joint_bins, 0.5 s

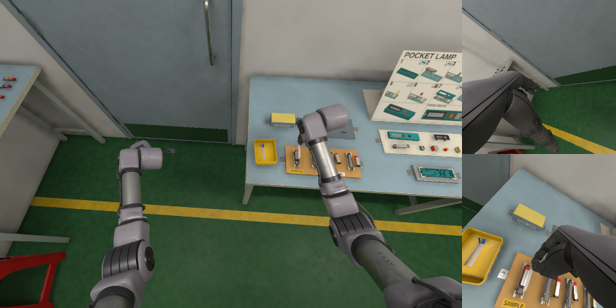R joints 17 18 89 11 -89 32, 510 -399 919, -25 22 -94, 81 -49 -33, 0, tips 14 41 124, 21 49 125, 5 45 63, -12 43 56, -28 40 50. L joints 33 -1 52 150 50 -150, 663 219 833, 3 20 -98, -93 -34 -10, 96, tips 15 12 123, 26 -105 124, 5 -106 125, -16 -106 122, -40 -102 103. Torso joints 554. Base. Camera 218 -18 1644, 40 -12 -91, -29 -96 0

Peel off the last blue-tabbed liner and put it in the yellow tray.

142 82 109 86 145 132 0 128 128 128 128 128 128 128 128 128 128 128 128 128 128 128 128 128 128 128 128 128 255 128 128 128 128 128 128 128 128 128 128 128 128 128 128 128 128 128 128 128
